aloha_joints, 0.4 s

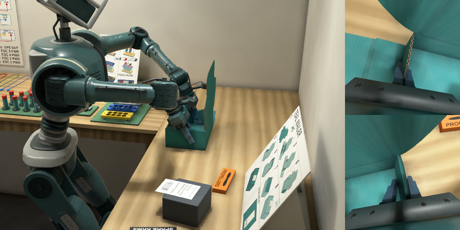R joints 87 5 -108 97 57 -83 112, 465 19 42, 48 -13 -87, -24 -97 1, 28. L joints 91 54 -116 106 62 -49 53, 510 241 18, 42 -9 -90, -22 -98 0, 3. Torso joints 408. Base. Camera 352 -1515 779, 2 92 -38, 100 -3 0
[1.591, 0.936, -2.019, 1.851, 1.079, -0.852, 0.927, 0.02, 1.525, 0.096, -1.879, 1.692, 0.986, -1.457, 1.960, 0.26, 0.408, 0.000, 0.000, 0.000]

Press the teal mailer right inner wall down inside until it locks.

[1.559, 0.923, -2.031, 1.831, 1.045, -0.824, 0.944, 0.00, 1.516, 0.134, -1.910, 1.720, 0.955, -1.403, 1.970, 0.14, 0.406, 0.000, 0.000, 0.000]
